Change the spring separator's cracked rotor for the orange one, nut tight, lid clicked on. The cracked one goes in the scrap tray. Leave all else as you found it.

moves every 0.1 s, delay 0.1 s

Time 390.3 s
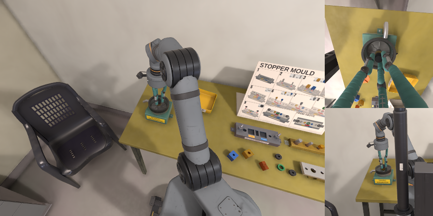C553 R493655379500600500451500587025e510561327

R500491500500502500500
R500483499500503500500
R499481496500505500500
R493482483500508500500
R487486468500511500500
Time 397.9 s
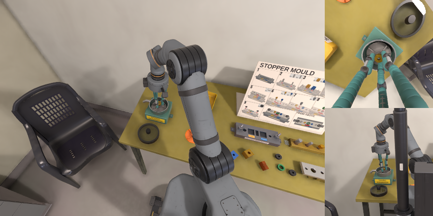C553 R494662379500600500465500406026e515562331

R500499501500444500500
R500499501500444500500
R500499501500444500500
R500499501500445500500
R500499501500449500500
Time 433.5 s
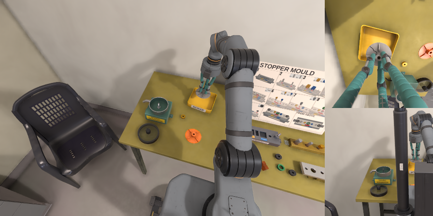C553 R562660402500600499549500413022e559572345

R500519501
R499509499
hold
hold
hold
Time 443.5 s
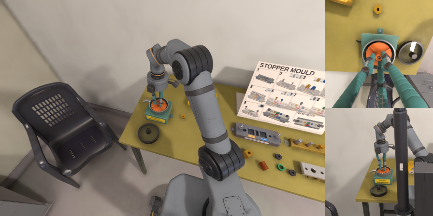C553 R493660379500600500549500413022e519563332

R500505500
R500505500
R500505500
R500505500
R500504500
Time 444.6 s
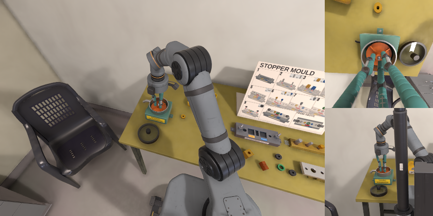C553 R493663379500600500549500413022e518564333

R500500500500500500512
hold
hold
hold
hold
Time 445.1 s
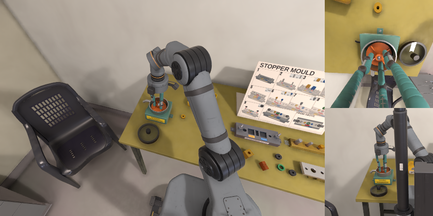C553 R493664379500600500549500413034e518564333

hold
R500493500
R502484499
R512477498
R524476496500499500513
R537484493
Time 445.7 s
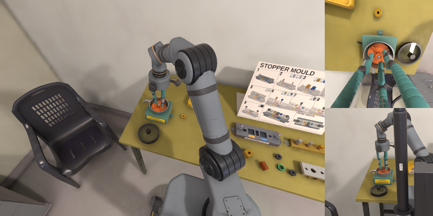C553 R497656379500600500549500413034e521561331

R545495490
R549504490
R548511490
R543521491
R535530492
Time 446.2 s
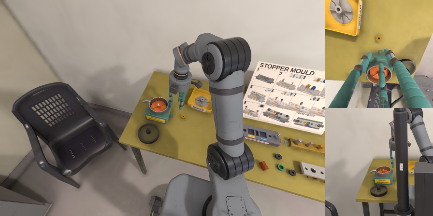C553 R521657374500600500550500413047e536554326

R523538495500499500500
R512540497
R505532499
R501520500
R500510500
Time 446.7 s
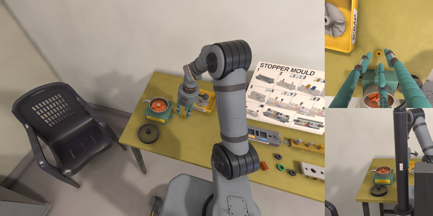C553 R530675372499600500551500414047e541559332

hold
R500500500
R500500500
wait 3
R500506500500500500492
R500512500
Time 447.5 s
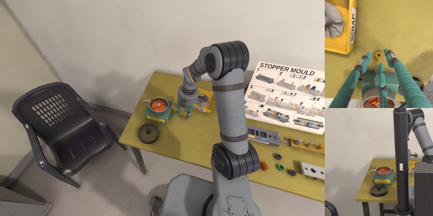C553 R530677372500600500551500414047e541560333

R500514500
R499512500
R499507499
hold
R500500500
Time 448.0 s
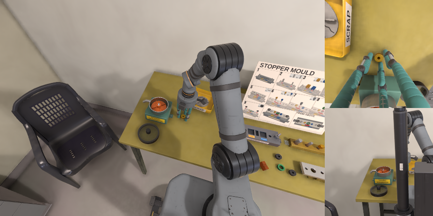C553 R530683372500600500551500414039e540563336

R501500500500500500460
hold
R500500500
hold
hold
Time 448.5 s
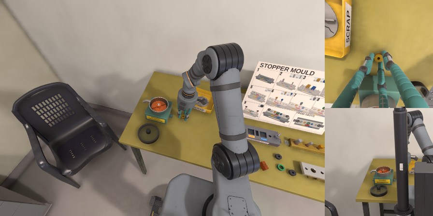C553 R530683372500600500551500414028e540563336

hold
hold
hold
hold
hold
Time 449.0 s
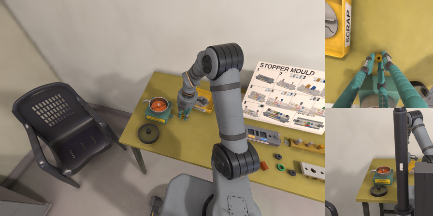C553 R530683372500600500551500414025e540563336

R500490500500497500500
R500479501500494500500
R499466501500490499500
R496457501500487499500
R487453502499485500500
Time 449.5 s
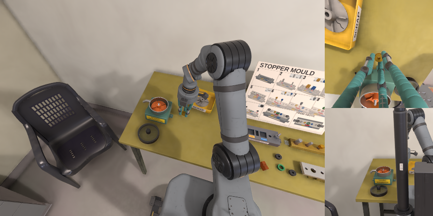C553 R530672372500600501560500420025e541559332

R477455505499484500500
R465465508500484500500
R455477510500484500500
R449488510499484500500
R448496511500484500500
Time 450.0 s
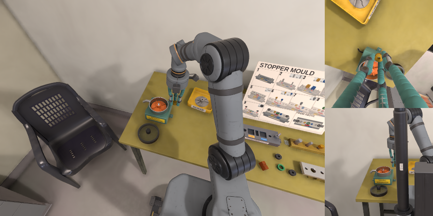C553 R513653375500600500581500441025e535554326

R453504510501486500500
R462508508501488500500
R478511505500492501500
R491511502500496501500
R499507501
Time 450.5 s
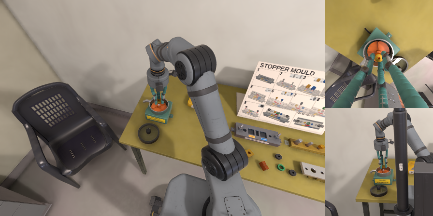C553 R494656379501600499592499460025e521562331

hold
hold
hold
hold
R501501500
R500503500
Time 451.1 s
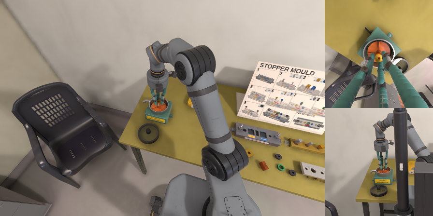C553 R493657379500600500592500460025e520563332

R500504500
R500504500
R500504500
R500504500
R500503500
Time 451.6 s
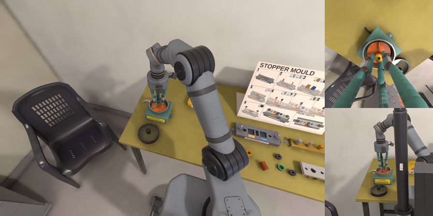C553 R493660379500600500592500460025e520563332

R500502500
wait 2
R500502500500505500500
R500502500500513500500
R500502500500530500500
R500502500500546500500
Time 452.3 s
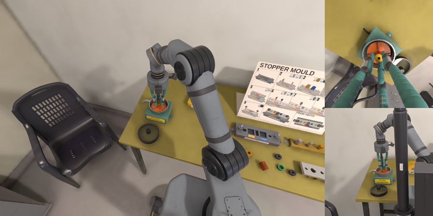C553 R493660379500600500588500452025e520563332

R500502500500554500500
R500502500500556500500
R500502500500557500500
R500502500500557500500
R500502500500556500500
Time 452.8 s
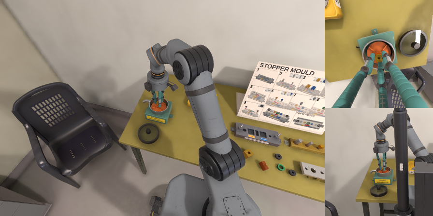C553 R493660379500600500511500401025e519563332

R500502500500556499500
R500502500500556499500
R500502500500556500500
R500502500500557500500
R500502500500557499500e491498497
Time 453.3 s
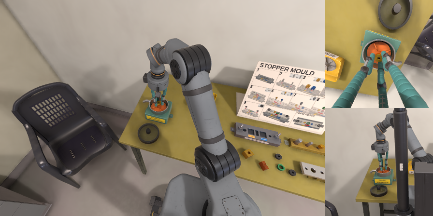C553 R493660379500600500420500440025e517562332

R500502500500556499500
R500502500500556500500
R500502500500557500500
R500501500500557499500
R500501500500556500500
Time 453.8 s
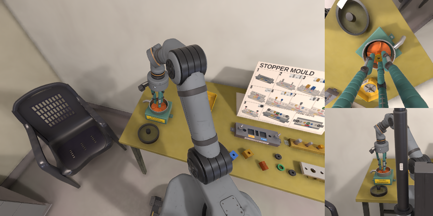C553 R493660379500600500408500540025e514561330

R500501500500556500500
R500501500500556500500
R500501500500556500500
R500501500500556499500
R500501500500556500500
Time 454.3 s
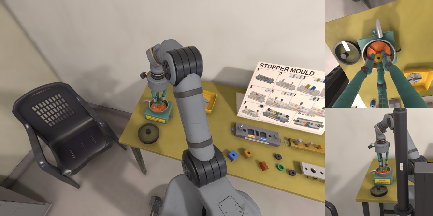C553 R493660379500600500489500599025e512562329

R500501500500555500500
R500501500500552500500
R500501499500533500500
hold
hold
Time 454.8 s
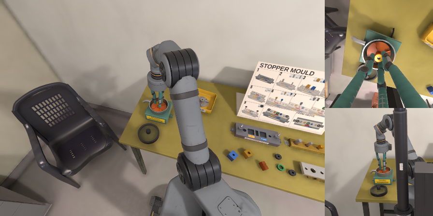C553 R494660379500600500572500570025e510562328

hold
R500501500500495500510
R500501500500487500507
R500501500500470500500
R500500500500453500500
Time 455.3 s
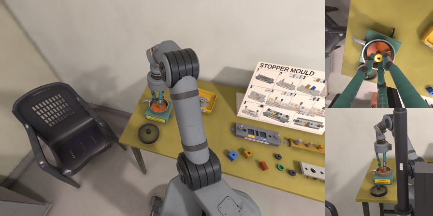C553 R493660379500600500566500575030e510562328

R500500500500446500500
R500500500500444500500
R500500500500444500500
R500500501500444500500
R500500501500445500500
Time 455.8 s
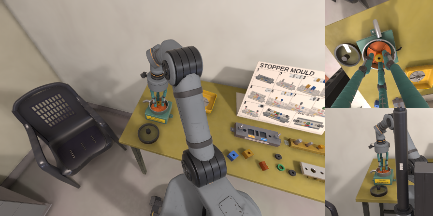C553 R493661379500600500476500597033e512561329

R500500500499445500500
R500500500499444500500
R500500500500444500500
R500500500500445501500
R500500500499445501500
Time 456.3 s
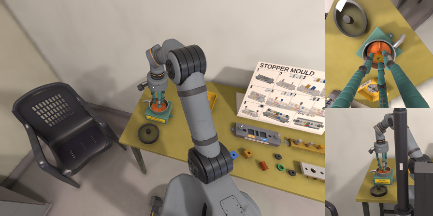C553 R493661379501600500404500527033e514562330

R500500500499444500500
R500501500500444500500
R500500500500444500500
R500500500500444500500
R500500500500445500500
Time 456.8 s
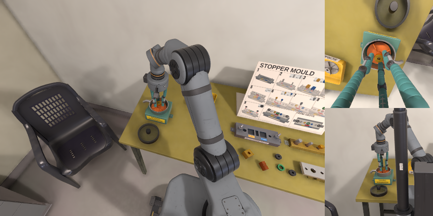C553 R494661379500600500428500430033e517562331

R500500500499445500500
R500500500499444500500
R500501500500444500500
R500500501500444500500
R500500500500445500500
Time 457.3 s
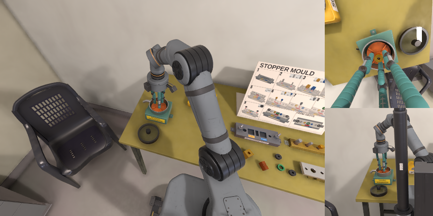C553 R493661379500600500524500403033e519563332

R500500500500445500500
R501500500500449500467
R500500500500472500500
R500500500500501500500
R500500500500528500500
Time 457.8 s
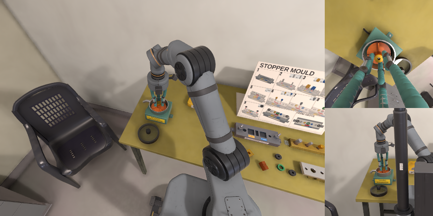C553 R493661379500600500590500456028e520564332

R500500500500547500500
R500500500500555500500
R500500500500556500500
R500500500500555500500
R500500500500555500500e494498498
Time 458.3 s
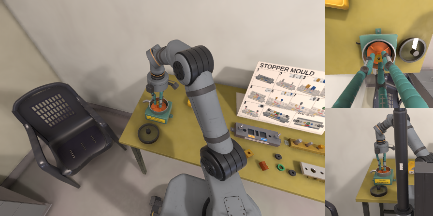C553 R494661379500600500531500405026e519563332

R500500500500556500500
R500500500500556500500
R500500500500556500500
R500500500500556500500
R500500500501556500500
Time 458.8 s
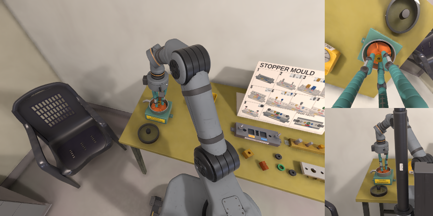C553 R493660379500600500433500426026e517562331

R500500500501555500500
R500500500500555500500
R500500500500556500500
R500500500501556500500
R500500500500556500500
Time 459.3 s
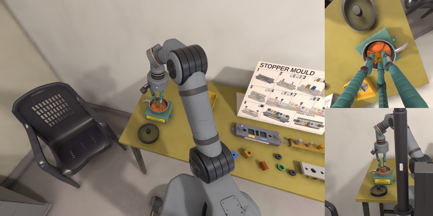C553 R493661379500600500402500521026e515562331

R500500500500556500500
R500500500500555499500
R500500500500555499500
R500500500500556499500
R500500500500556499500
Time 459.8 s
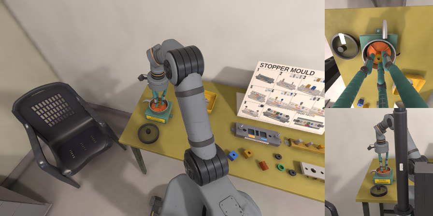C553 R493661379500600500469500595026e513562330

R500500499500555499500
R500500499500555499500
R500500499500552499500
R500500499500533499500
R500500499500512499500
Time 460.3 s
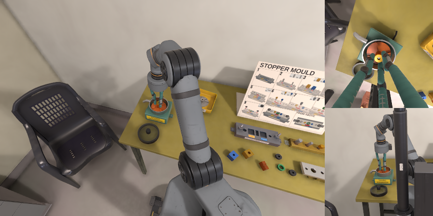C553 R493661379500600500565500576026e510562328

hold
hold
R500500499500495500510
R500500499500487500507
R500500499500470499500
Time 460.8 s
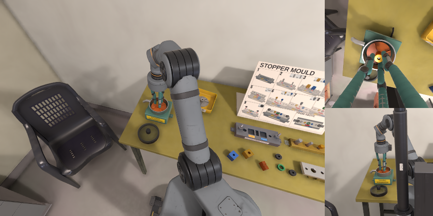C553 R493661379499600500571500571026e510562328

R500500501500453499500
R500500501500445500500
R501500501500444500500
R501500500500445500500
R500500500499445500500
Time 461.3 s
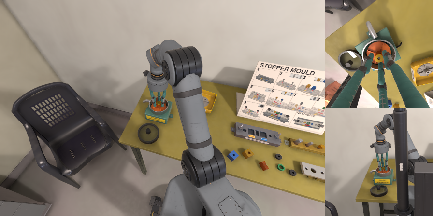C553 R493661379500600500496500600033e512562329

R500500500499444500500
R500500501500444501500
R500500500500444501500
R500500500500445500500
R500500500500445500500
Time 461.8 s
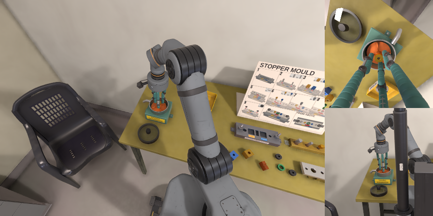C553 R494661379500600500412500547033e514561330

R500500500499444500500
R500500500499444500500
R500500500500444500500
R500500500500445500500
R500500500500445500500
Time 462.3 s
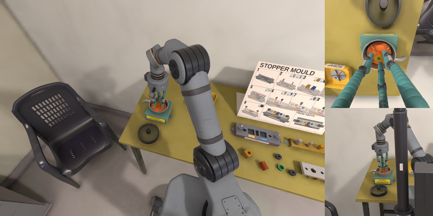C553 R494661379500600500415500447033e517562331

R500500500499444500500
R500500500499444500500
R500500500500445500500
R500500500500445500500
R500500500500444500500
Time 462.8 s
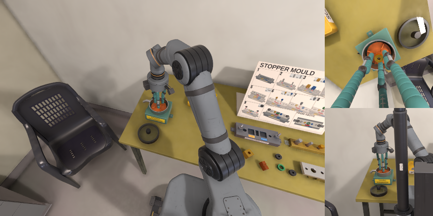C553 R494661379500600500503500400033e519563332

R500500501499444500500
R500500501499444500500
R500500500500449500467
hold
R500500499500501500500
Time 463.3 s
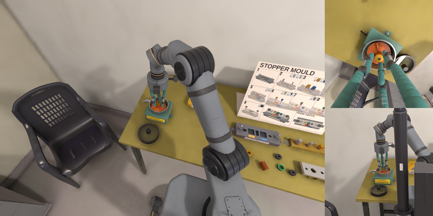C553 R494661379500600500587500451033e520564332

R500500500500528500500e496497499
R500501500500547500500
R500500500500554500500
R500500500500555500500
R500500500500556500500
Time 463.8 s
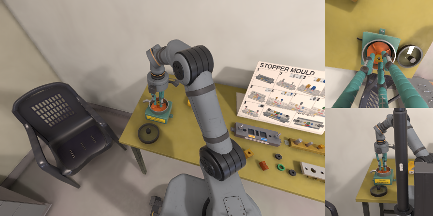C553 R494661379500600500550500414026e519563332

R500500500500556500500
R500500500500556500500
R500500500500556500500
R500500500500556500500
R500500500500556500500
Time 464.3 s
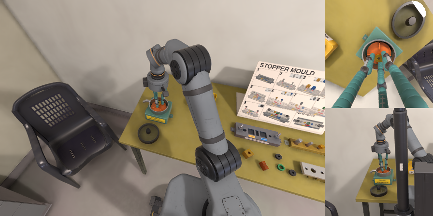C553 R493661379500600500450500413026e517562332

R500500500500556500500
R500500500501555500500
R500500500500555500500
R500500500500556500500
R500500500500556499500
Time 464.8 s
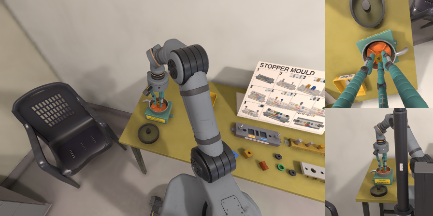C553 R494661379500600500400500500026e516562331

R500500500500556500500
R500500500500556500500
R500500500500555499500
R500500500500555499500
R500500500500556500500
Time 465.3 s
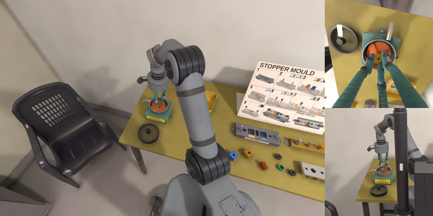C553 R493661379500600500450500586026e513562330

R500500500500556500500
R500500500500555499500
R500500500500556499500
R500500500500552500500
R500500500500532500500
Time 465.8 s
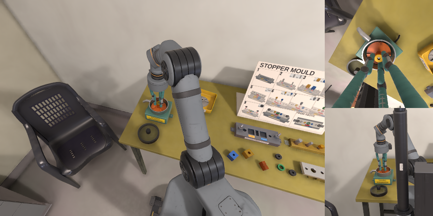C553 R493661379500600500550500587026e511562329

R500500500500511499500
hold
R500500500500500500500
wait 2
R500500500500495500510
R500500500500487500507
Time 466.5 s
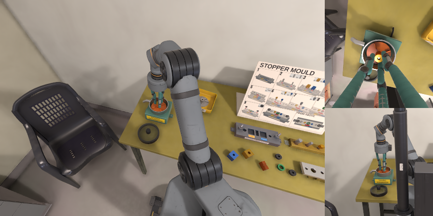C553 R493661379500600500572500569026e510562329

R500500500500470500500
R500500500500454500500
R500500500500446500500
R500500500500444500500
R500500500500444500500
